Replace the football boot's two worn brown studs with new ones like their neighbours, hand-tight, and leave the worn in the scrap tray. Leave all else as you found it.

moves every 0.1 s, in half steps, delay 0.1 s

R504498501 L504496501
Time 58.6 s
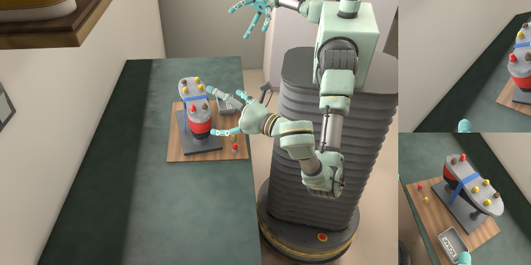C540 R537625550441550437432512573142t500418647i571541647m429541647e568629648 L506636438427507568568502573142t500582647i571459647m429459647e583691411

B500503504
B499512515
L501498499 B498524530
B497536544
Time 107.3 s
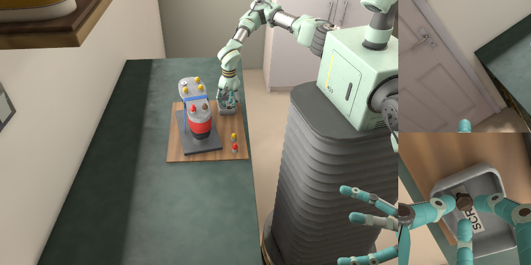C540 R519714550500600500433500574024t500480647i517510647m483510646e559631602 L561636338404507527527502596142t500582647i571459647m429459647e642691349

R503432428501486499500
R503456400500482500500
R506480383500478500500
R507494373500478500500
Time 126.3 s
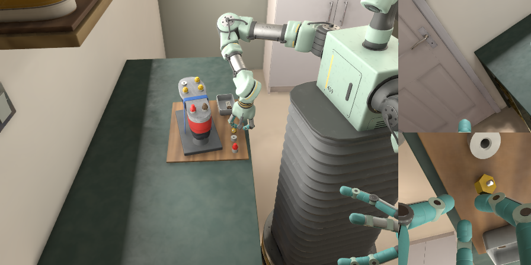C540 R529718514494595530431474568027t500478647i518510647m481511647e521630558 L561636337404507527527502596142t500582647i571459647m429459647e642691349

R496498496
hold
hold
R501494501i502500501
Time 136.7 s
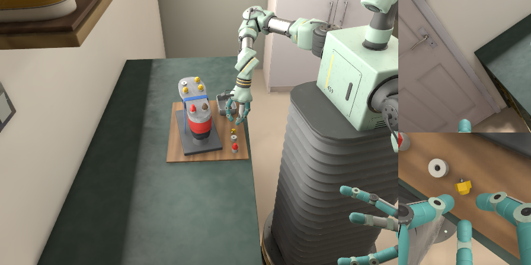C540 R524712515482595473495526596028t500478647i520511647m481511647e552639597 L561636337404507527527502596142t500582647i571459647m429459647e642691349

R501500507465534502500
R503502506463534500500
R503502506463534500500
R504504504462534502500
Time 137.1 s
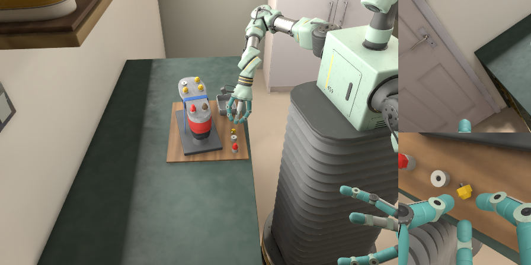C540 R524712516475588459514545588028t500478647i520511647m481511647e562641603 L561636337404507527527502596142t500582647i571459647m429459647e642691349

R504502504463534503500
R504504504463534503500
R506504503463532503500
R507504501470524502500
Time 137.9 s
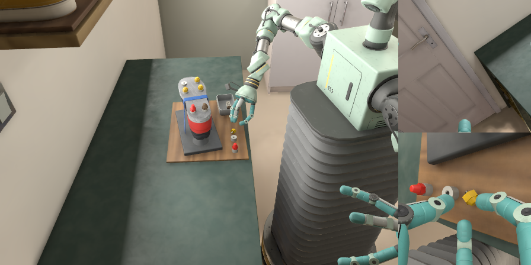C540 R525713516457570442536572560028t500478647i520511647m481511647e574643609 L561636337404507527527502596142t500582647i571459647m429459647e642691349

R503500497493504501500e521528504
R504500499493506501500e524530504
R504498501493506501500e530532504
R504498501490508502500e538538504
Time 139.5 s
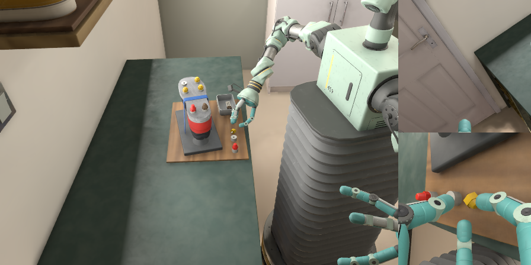C540 R524716515450561439539579547028t500478647i520511647m481511647e588660609 L561636337404507527527502596142t500582647i571459647m429459647e642691349

R490524485e513558479
R494512492499500501500e504530487
hold
hold
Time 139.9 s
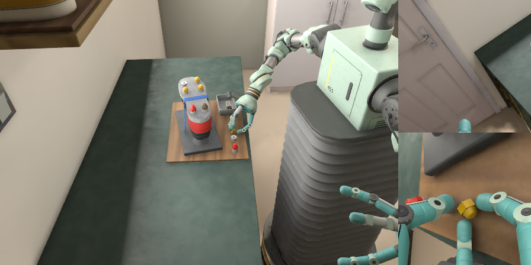C540 R522721512448559438538580546028t500478647i520511647m481511647e591671605 L561636337404507527527502596142t500582647i571459647m429459647e642691349

Ri499500500
hold
Rt500505500i495497500m505497500
Ri495497500
R501500501t500505500i495497500m505497500e506508497
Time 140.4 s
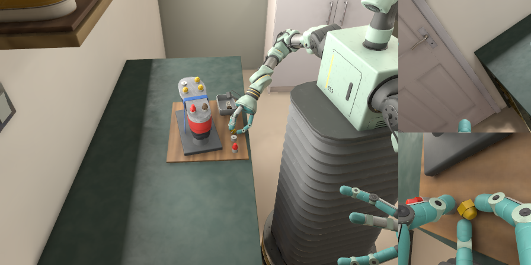C540 R522721512448559438538581545023t500481647i517510647m483510647e591671605 L561636337404507527527502596142t500582647i571459647m429459647e642691349

Rt500505500i494497499m505497499
Rt500505500i494497499m505497499
Rt500505500i495497500m505498500
Rt500501499i498499499m502499499
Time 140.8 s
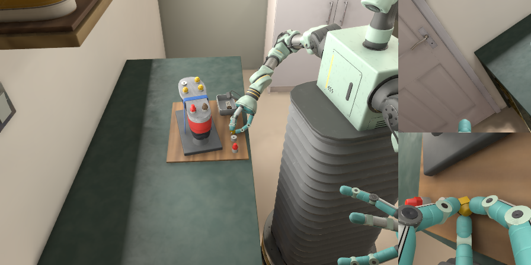C540 R522721512448559438538581545012t500486647i512507647m487507647e592672605 L561636337404507527527502596142t500582647i571459647m429459647e642691349

Rt500504497i494496496m506497496
Rt500507496i489494493m510495494
Rt500508496i488494493m511494494
hold
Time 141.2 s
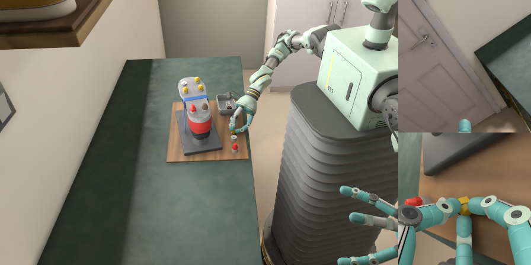C540 R522721512448559438538581545010t500487646i512506646m488506646e592672605 L561636337404507527527502596142t500582647i571459647m429459647e642691349

hold
Re507512496
R501500501m511496494
hold
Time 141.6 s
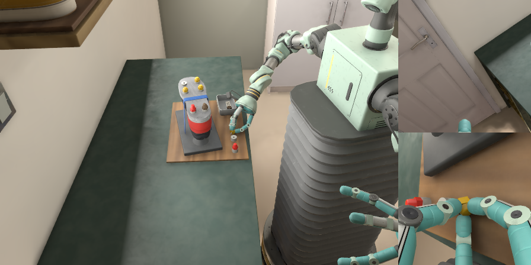C540 R522721512448559438538581545009t500488645i511506646m488505646e592672605 L561636337404507527527502596142t500582647i571459647m429459647e642691349

Rt500502499i493498497m507499497
hold
hold
R500494500i497498499m502499499
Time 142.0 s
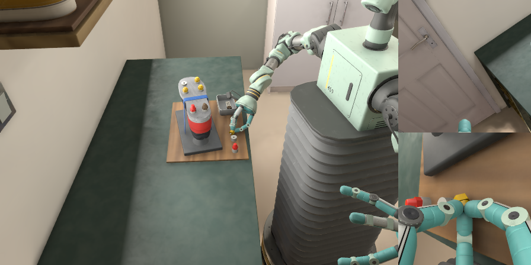C540 R522721512448559438538581545002t500490645i507504644m492504644e593673604 L561636337404507527527502596142t500582647i571459647m429459647e642691349

R500484497e504508496
R497472494
R496460493t500502500i497498498m503498499
R497462494t500503499i496498497m505498498
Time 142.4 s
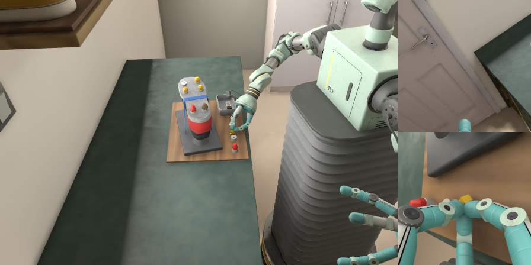C540 R521719512448559438538581545001t500491644i506504644m493504644e593674604 L561636337404507527527502596142t500582647i571459647m429459647e642691349

Rt500500502i499500502m500500502
R499486499t500501502i500500502
R500494500i499500502m501500502
Rt500504501i497498501m503499501
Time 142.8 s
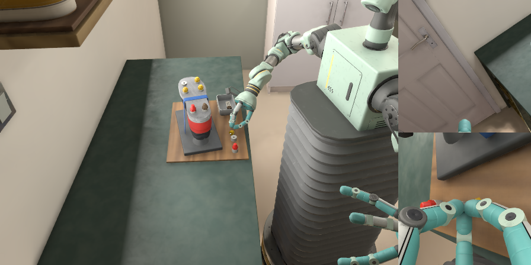C540 R521715511448559438538581545001t500491646i507504646m492504646e592673604 L561636337404507527527502596142t500582647i571459647m429459647e642691349

Rt500505500m504498500
Rt500503499i496497498m504498498
Rt500506497i493496496m507496496
Rt500506497i492496496
Ri493496496
R503500503497500503500t500502498i497498497m503498498
R504502504496500504500t500492499i506503498m494503499e520510497
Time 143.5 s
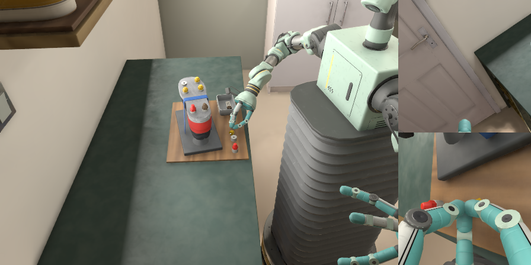C540 R521715511448559438538581545000t500493647i506504648m493504647e592673604 L561636337404507527527502596142t500582647i571459647m429459647e642691349

R506504506490500507500t500484499i514508499m487508499e534516497
R507506507487500510500t500484500i514508500m486508500e544520495
R509508508486500511500e545520494
R507506507487502510500t500496500
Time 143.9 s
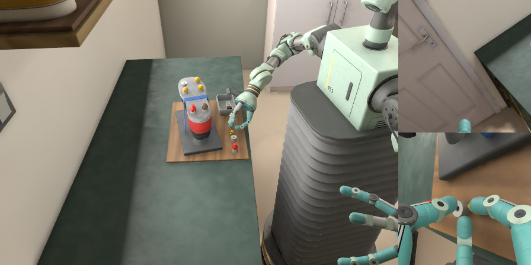C540 R521715511446555436535584542022t500479647i516509646m484509646e596675604 L561636337404507527527502596142t500582647i571459647m429459647e642691349

R504504507
R501500504496502504500
hold
hold
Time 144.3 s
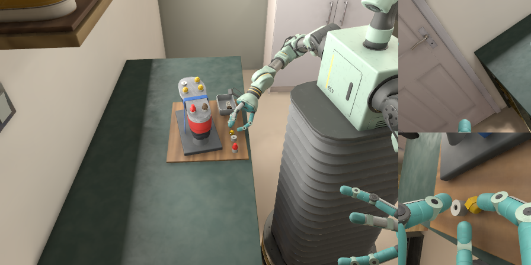C540 R522716512444549434532587537032t500476647i521512647m479512647e601677603 L561636337404507527527502596142t500582647i571459647m429459647e642691349

hold
hold
R503498500
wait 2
R499504493
R494508489
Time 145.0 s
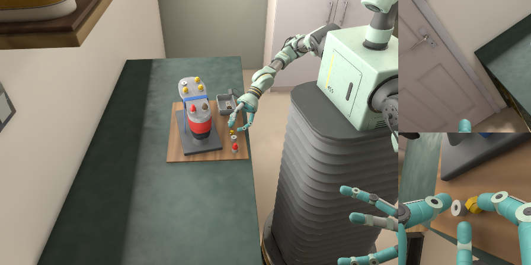C540 R522716512443549434531587537032t500476647i521512647m479512647e602677603 L561636337404507527527502596142t500582647i571459647m429459647e642691349

R490512485
R489512486
R490512487
R493510490
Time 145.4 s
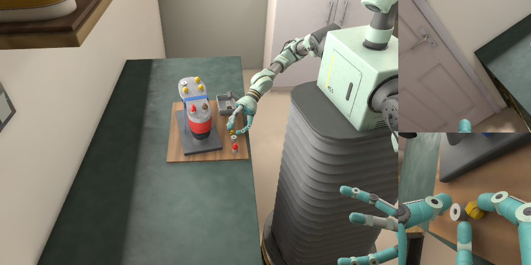C540 R520719509443548433531587537032t500476647i521512647m479512647e600681601 L561636337404507527527502596142t500582647i571459647m429459647e642691349

R496506493
R499504496
hold
R500500500
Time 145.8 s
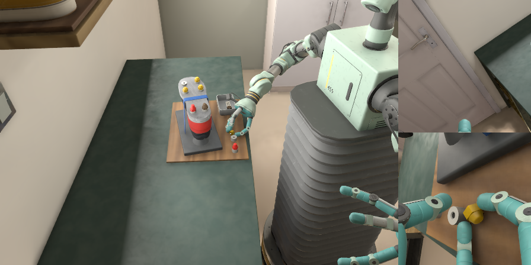C540 R519720508443549434531587537032t500476647i521512647m479512647e599683599 L561636337404507527527502596142t500582647i571459647m429459647e642691349

hold
hold
Rt500505500i495497500m505498500
hold
Rt500505500m505497500
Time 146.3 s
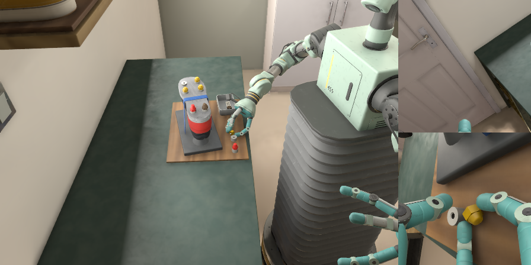C540 R519720508443549434531587537028t500478647i519511647m480511647e599683599 L561636337404507527527502596142t500582647i571459647m429459647e642691349

Rt500501500i498499499m502499499
Rt500503498i494497497m506497497
Rt500506497i490495495m510495495
Rt500506497i489495495m511494495
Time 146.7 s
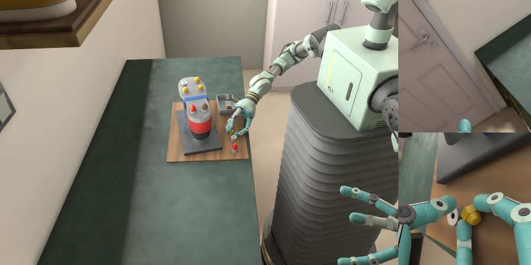C540 R519720508443549434531587537022t500482646i517509646m482509646e599683599 L561636337404507527527502596142t500582647i571459647m429459647e642691349

Ri489496495m511495495
Ri490498496
Rt500502499i490498496m511497495
hold
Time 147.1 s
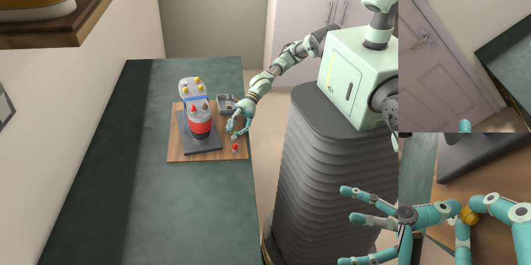C540 R519720508443549434531587537015t500487643i515505645m484507645e599683599 L561636337404507527527502596142t500582647i571459647m429459647e642691349

Rt500502500
hold
hold
hold
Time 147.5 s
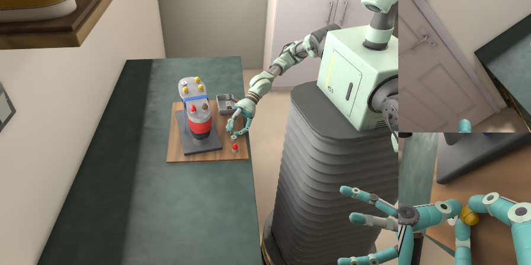C540 R519720508443549434531587537014t500487644i515505645m484507645e599683599 L561636337404507527527502596142t500582647i571459647m429459647e642691349

hold
R501496501
R501494501
R501492501
R501490501
R501486501
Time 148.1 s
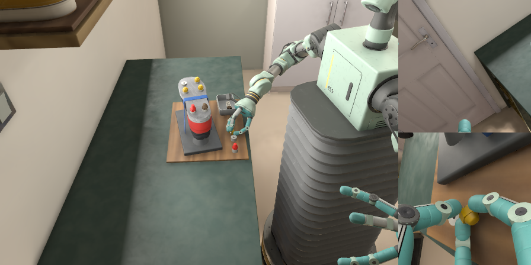C540 R519720508443549434532587537014t500487644i515505645m484507645e599683599 L561636337404507527527502596142t500582647i571459647m429459647e642691349

R503480500i490499496
R503478500
R503476500
R501478501
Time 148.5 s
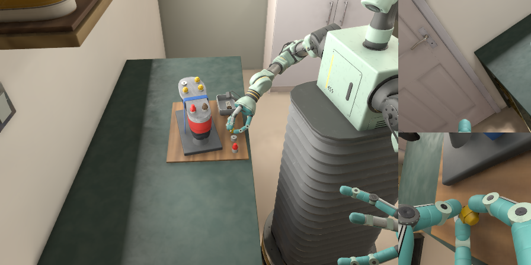C540 R519717508443549434532587537014t500487644i515505645m484507645e599682599 L561636337404507527527502596142t500582647i571459647m429459647e642691349

R501480501t500502499
R501486501
hold
hold
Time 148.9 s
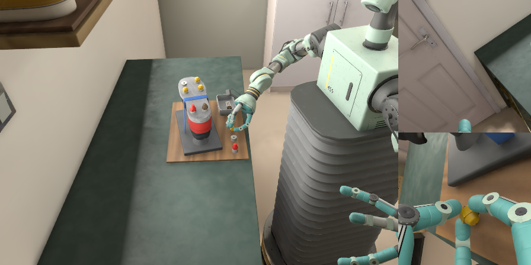C540 R519714508443549434532587537014t500488644i515505645m484507645e599681600 L561636337404507527527502596142t500582647i571459647m429459647e642691349

hold
R500494500501496499500
R500490500506494497500
R500484500510490493500
R501482499515486490500i490500497
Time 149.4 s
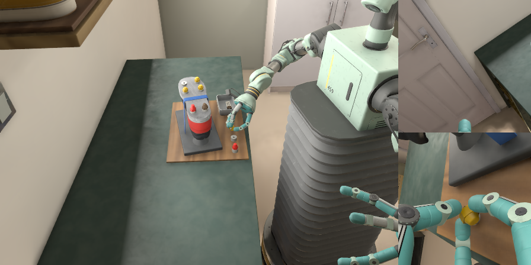C540 R519714508445550433532587538014t500488644i515505645m484507645e597680601 L561636337404507527527502596142t500582647i571459647m429459647e642691349

R501478496518482487500
R501476496518478487500
R501478499515480487500i489499496
R501482501511486489500
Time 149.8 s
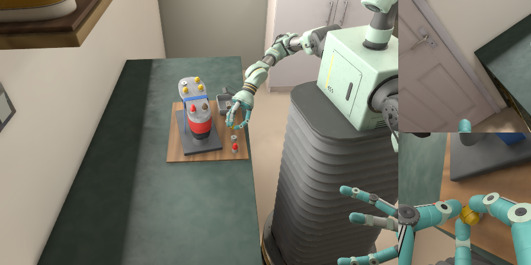C540 R519711507454559434533581549014t500488644i515505645m484507645e587673603 L561636337404507527527502596142t500582647i571459647m429459647e642691349

R501488501501500484500m511497496
R503492500490516473500
R503496500475542454500
R503496500461562434500
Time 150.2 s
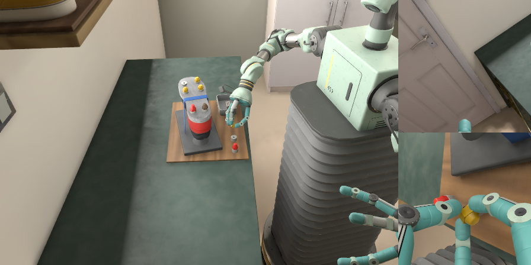C540 R519709507461564434539576552014t500488644i515505645m484507646e582669604 L561636337404507527527502596142t500582647i571459647m429459647e642691349

R501498501454578421500
R501498501450584414500m511497495e527562473
R501498501451586413500
R501498501451586413500
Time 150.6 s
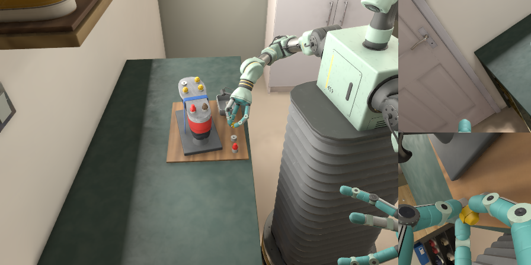C540 R519709507462564434574564519014t500488644i515505645m484507646e586677601 L561636337404507527527502596142t500582647i571459647m429459647e642691349

R501498501450586411500
R501498501448586413500
R501498501448586413500
R503498500448584413500
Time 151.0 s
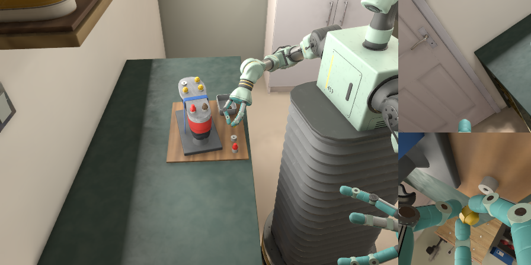C540 R519709507461564434590512459014t500488644i515505645m484507646e590688594 L561636337404507527527502596142t500582647i571459647m429459647e642691349

R501498501450584411500
R501498501450584411500
R501498501450586411500m511498495
R501498501450586411500
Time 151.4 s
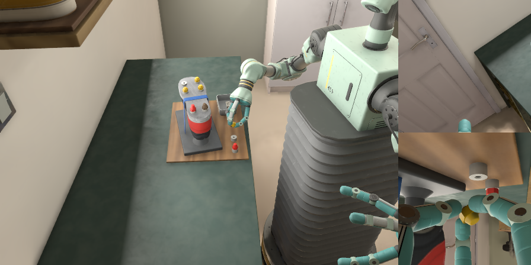C540 R519709507462564434555458428014t500488644i515505645m484507646e593699585 L561636337404507527527502596142t500582647i571459647m429459647e642691349

R501498501450586411500
R503498500452580417500
R503500497470558440500
R503502494491530463500
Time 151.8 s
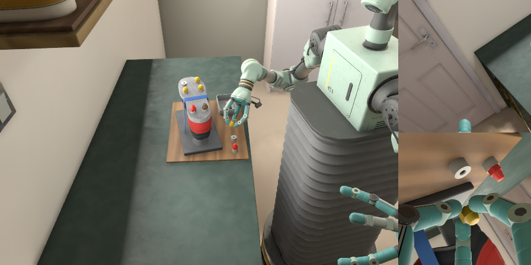C540 R519709507462564434490426434014t500488644i515505645m484507646e595707575 L561636337404507527527502596142t500582647i571459647m429459647e642691349

R503506491508506480500
R506508489518492487500
R507512484525486488500
R507514482530484487500
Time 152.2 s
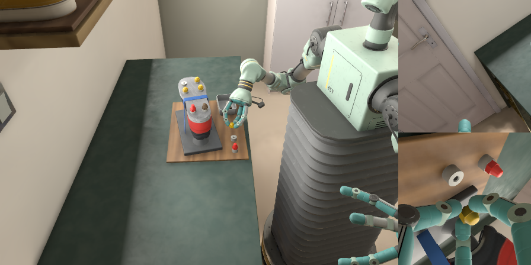C540 R520710506465569436470427438014t500488644i515505645m484507646e590707573 L561636337404507527527502596142t500582647i571459647m429459647e642691349

R507516482530484487500
R506518486525486488500e431460516
R507522490518488490500e452468515
R506524494511492494500e472476514
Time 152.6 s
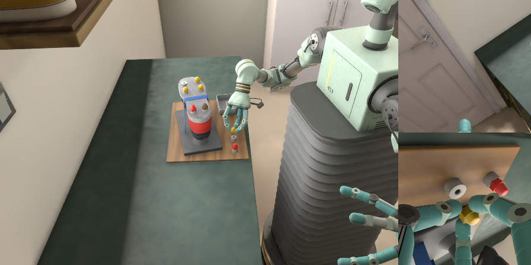C540 R521714503476581447471442424014t500488644i515505645m484507646e578702576 L561636337404507527527502596142t500582647i571459647m429459647e642691349

R504518499e487488507
R503510500501498499500
hold
hold
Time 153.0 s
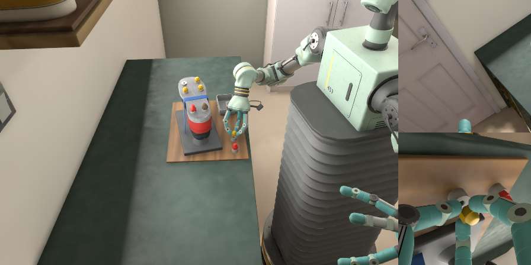C540 R521717502480584450472446420014t500488644i515505645m484507646e575699578 L561636337404507527527502596142t500582647i571459647m429459647e642691349

hold
hold
Rt500501499
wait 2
R500500503t500500501i491501497m509499497
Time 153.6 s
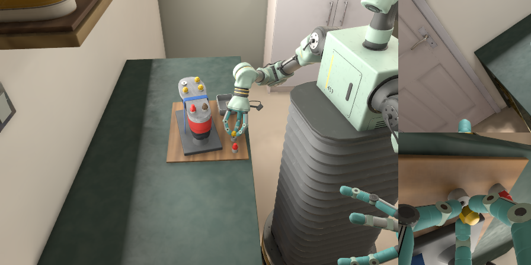C540 R521717502480584450472446420014t500488643i515505645m484507646e575699578 L561636337404507527527502596142t500582647i571459647m429459647e642691349

R501502504t500498501i493502498m507500498
Rt500497501i494502498m506501498
Ri496501499m505499498
Rt500498501i497500499m505499498
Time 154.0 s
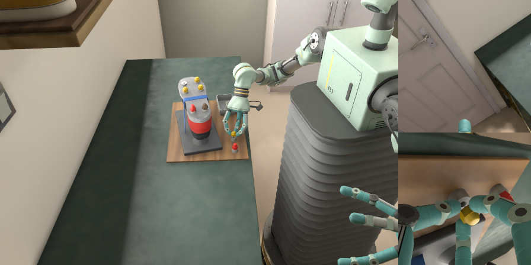C540 R521718502480584450472446420016t500486644i515506646m483508646e575699578 L561636337404507527527502596142t500582647i571459647m429459647e642691349

Ri497500499
Rt500499501m504499498
Ri497501499
Rt500499500
